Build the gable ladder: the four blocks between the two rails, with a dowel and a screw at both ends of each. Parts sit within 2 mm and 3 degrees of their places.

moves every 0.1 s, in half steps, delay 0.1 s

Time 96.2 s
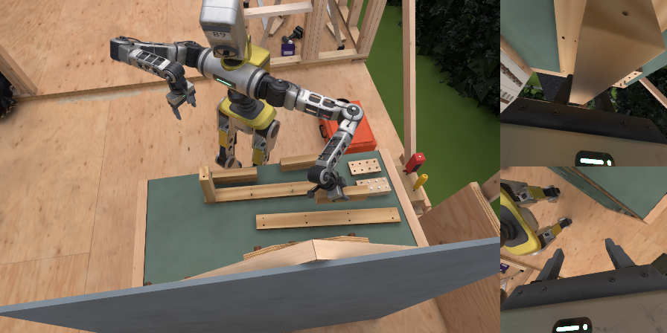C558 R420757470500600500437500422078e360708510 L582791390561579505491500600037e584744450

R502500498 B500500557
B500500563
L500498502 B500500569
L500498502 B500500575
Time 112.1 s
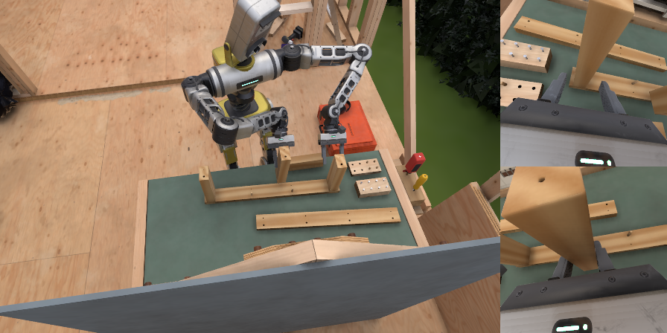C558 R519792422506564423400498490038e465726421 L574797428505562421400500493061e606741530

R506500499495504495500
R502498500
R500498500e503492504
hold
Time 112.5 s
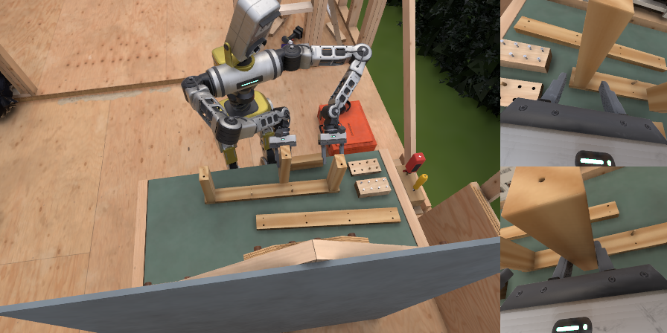C558 R521792422506562421400501493038e468727423 L574797428505562421400500493061e606741530

hold
hold
R509498491
R519498479
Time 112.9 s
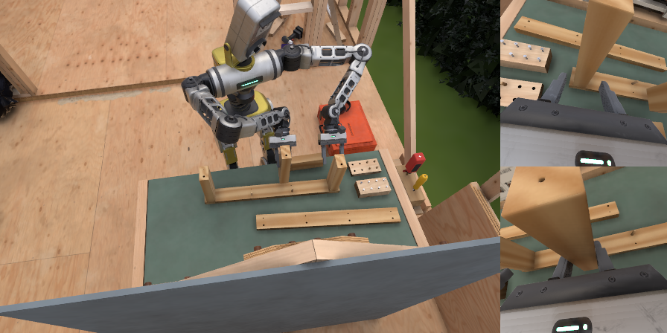C558 R521792422506562421400500493038e469727423 L574797428505562421400500493061e606741531

R534498467
R541498460500498500500
R534504467
R521510479
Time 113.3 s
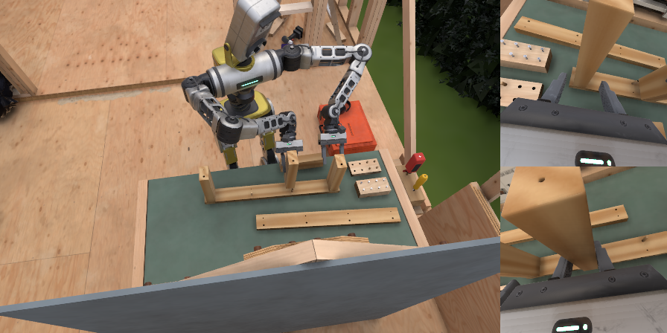C558 R528792415506562422400500493038e469728423 L574797428505562421400500493061e606741531

R511516490
R504522497
R500528500e506510503
R498538500
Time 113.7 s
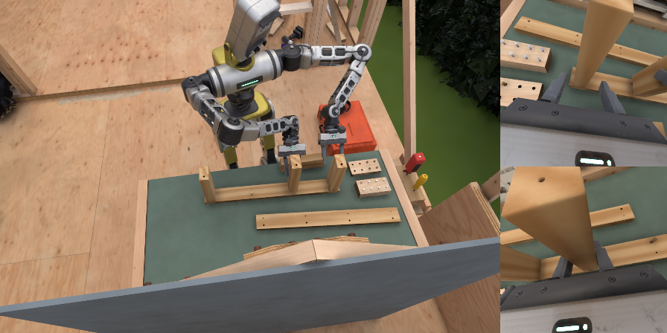C558 R530795413506561421400500492038e470730423 L574797428505562421400500493061e606741531

R498544502
R498546502
R498546502
R498550502
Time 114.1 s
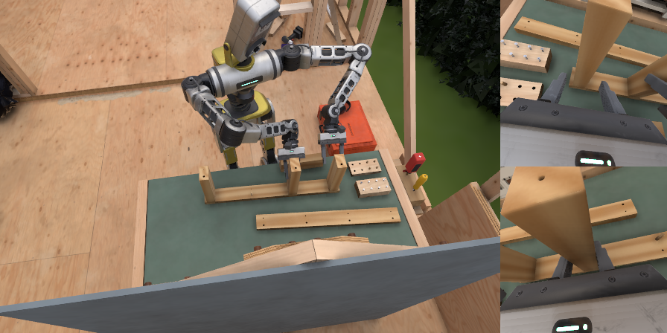C558 R530800412506560420400501493038e472733424 L574797429505561421400500493061e606741531

R498552502
hold
hold
hold
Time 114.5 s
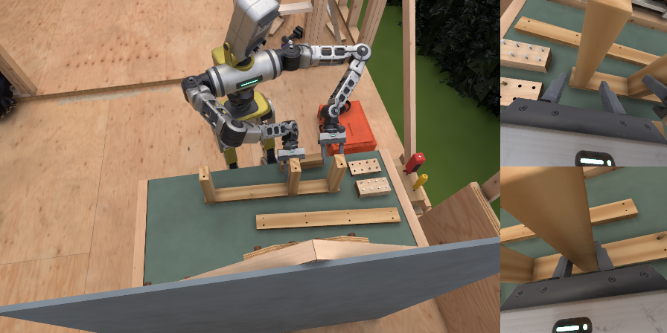C558 R530802412506559419400500493038e473735424 L574797429505561421400500493061e606741531

hold
hold
R498528502
R498520502
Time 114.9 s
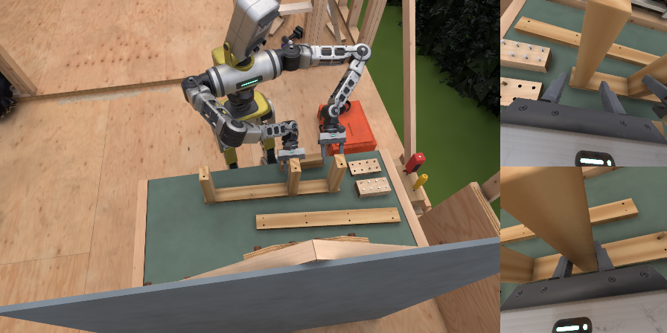C558 R530802412506559419400500493038e473735424 L574797429505561421400500493061e606741531

R498510502
R498504502
R498502502e498490498
R498502502506498499524e498494498
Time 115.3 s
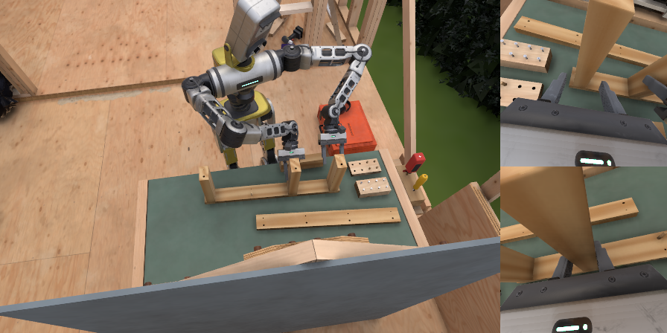C558 R530802412506560420400500492038e472735424 L574797428505562421400500493061e606741531

Re498496498
hold
hold
hold
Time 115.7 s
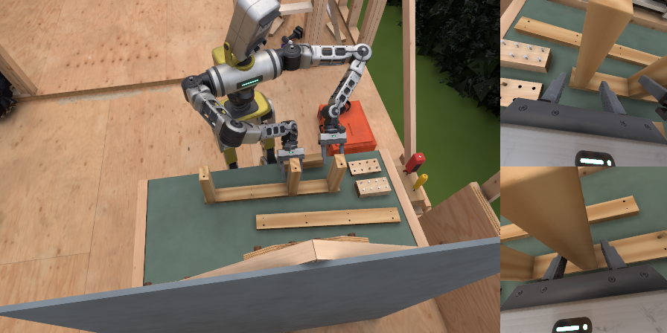C558 R530802413507561421400501492062e472734424 L574797428505562421400500493061e606740530

L498502500502498502500
L494502503505494505500
L489502506510488511500
R500500502 L485502506514484516500
R499496510 L479504509517482522500
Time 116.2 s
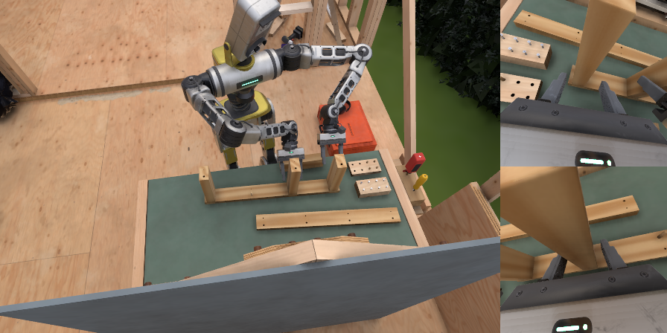C558 R530802413507562422400501492062e471734424 L573797429506565424401496488061e606740529

R499490524 L477504509517478524500
R496482545 L475504512519478524500
R490478560 L475504512519478524500
R474480562 L477504511519478524500
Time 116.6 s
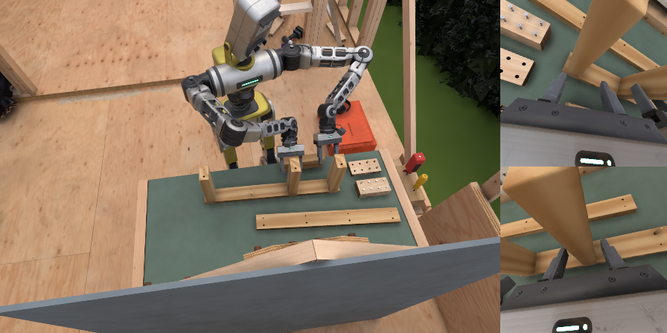C558 R530800418507562422400501492062e473733425 L568798431505575434406482472061e606739524

R457486554e503490504 L477504511519478524500e496486474
R442492545 L475504510519478524500
R437498537 L475502510519478524500
R449500527 L475502510519478524500
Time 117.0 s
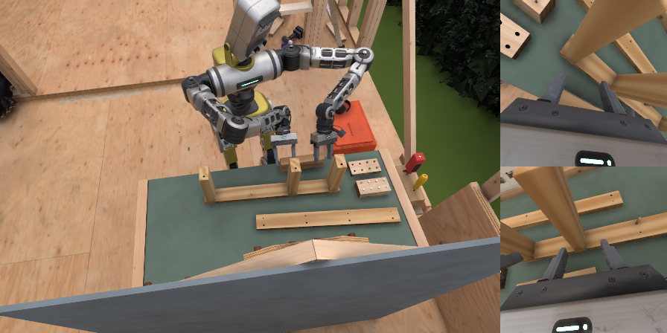C558 R521797430508562422400501491062e473731425 L563799433501584446416472454061e606737519

R466502517 L475504512519478524500
R485502508 L475504512519478524500
L473502512519478524500
R500500500 L473502510519478524500
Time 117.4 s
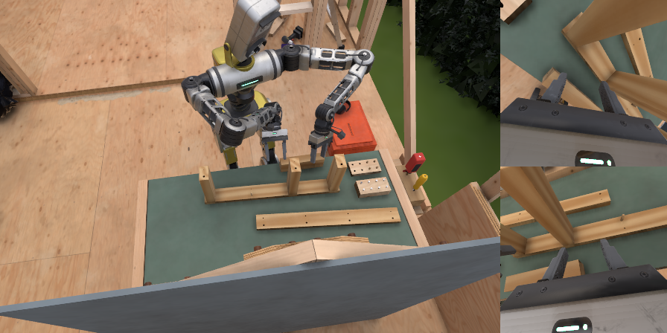C558 R513797434507562422400501492062e472732424 L558799436494591458430466437061e605736515

L475502510519478524500
L473502510519478524500
L473500510519478524500
L473500510517478524500
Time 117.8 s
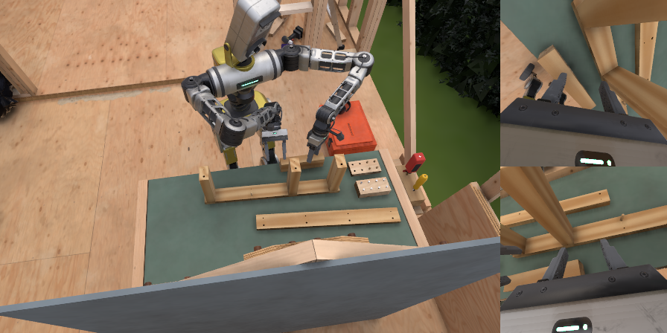C558 R513797434507562422400501492062e472732424 L552800438484594470448466422061e604736511

L473500510518478526500
L473500510520478526500
L475502510519478524500e497500492
L477504509519478524500
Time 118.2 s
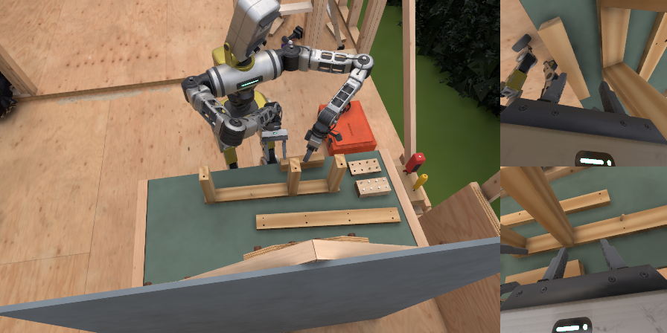C558 R514797434507562422400501492062e472732424 L546800440469593481470471409061e604737509

L479504507519478524500
L483508506519478524500
L484510504519478524500
L486512504519478524500
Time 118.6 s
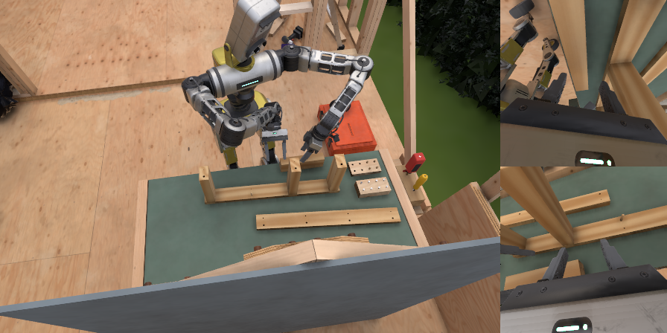C558 R513797434507562422400501492062e472732424 L542801442458590487488480403061e603739509

L488514504517478524500
L492516503517480522500
L496516503515482520500
L496510501510488515500
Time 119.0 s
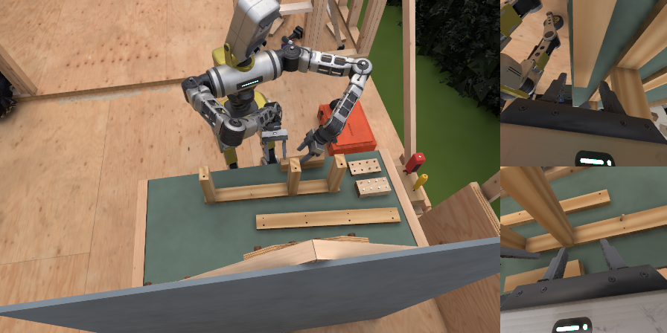C558 R513797434507562422400501492062e472732424 L540804443445583491506493400061e604743509

L498506500507492509500
L498504500
hold
hold
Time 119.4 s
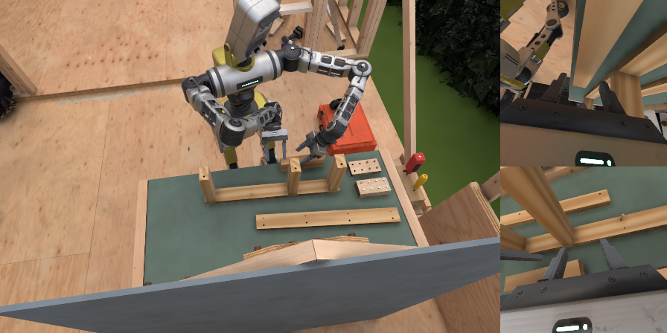C558 R513797434507562422400501492062e472732424 L539805443439579492513500401061e604745510

hold
L500510500
L500522500
L500538502500498500500
L498548502
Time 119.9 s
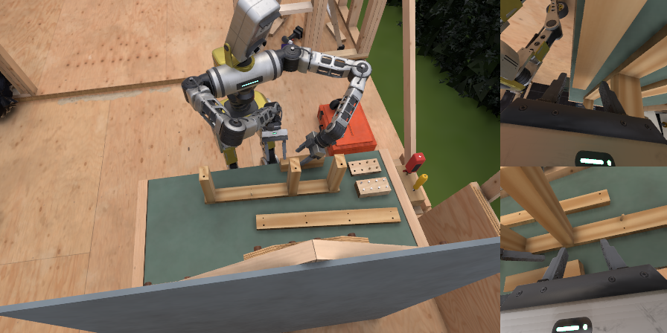C558 R513797434507562422400501492062e472733424 L539808443439579492513500401061e603746510

L498544500
L500532500
L500516500
hold
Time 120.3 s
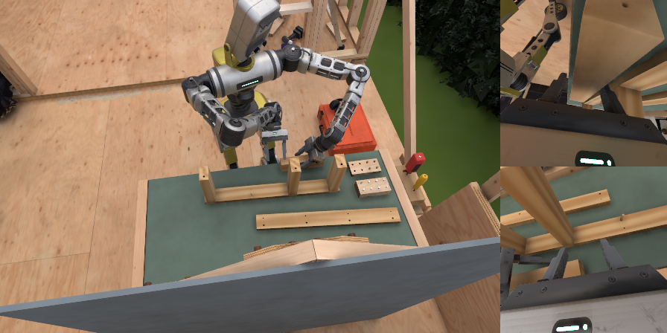C558 R513797434507562422400501492062e472732424 L539816443439579492513500401061e603750509

hold
L500500500500500500460
hold
hold
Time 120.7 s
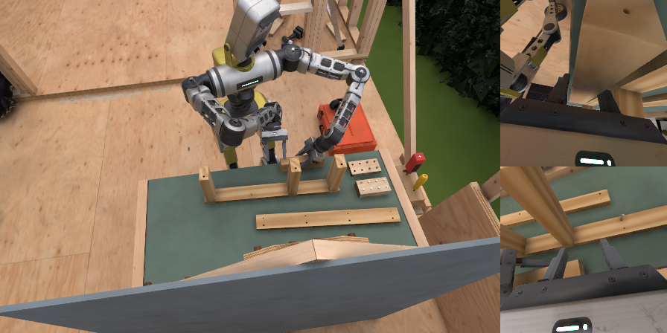C558 R513797434507562422400501492062e472732424 L539817443439579492513500401037e603750509

hold
hold
hold
R493494493e498474502 L500488500e502486502
R485486480500498500500e488452500 L500472500
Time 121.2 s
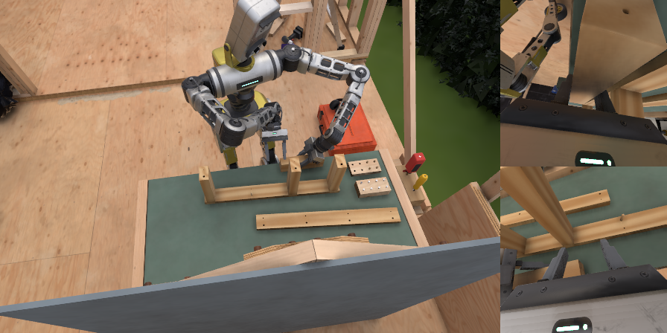C558 R513797434507562422400501492062e472732424 L539817443439579492513500401037e603750509

R468474462500496500500e457446482 L500452500497502496500
R456464448500494500500e429450470 L502440500495506493500
R444454433500492500500e403446467 L502432498490512487500
R439450428500490502500e383444470 L504428499486516484500
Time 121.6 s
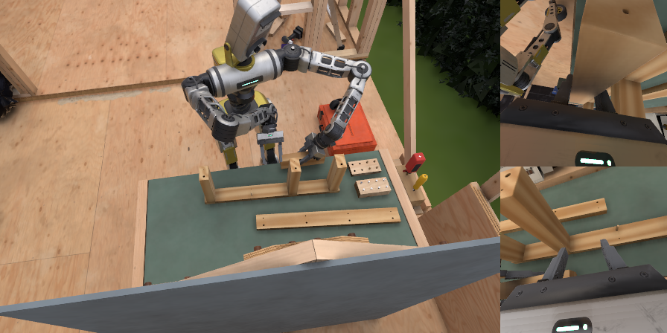C558 R508792427509562422401501489062e463722421 L539808443441580491512498401037e603745509

R439448426500490502500e370452478 L504424499483520480500
R439448426500492500500e359468485 L504418499483522476500
R439448426500492500500e354476498 L504416497481522476500
R439448426500490500500e355478514 L504416497481522476500
